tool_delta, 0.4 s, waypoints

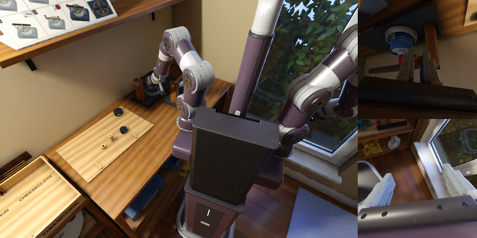R 568 597 628, -14 73 67, 72 -38 58, 94. L -177 655 939, -35 77 54, -92 -15 -37, 17. Base. Camera 848, -1 71 70, 100 2 0

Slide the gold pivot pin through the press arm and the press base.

R500500500 L478476513497472471483 B500500500
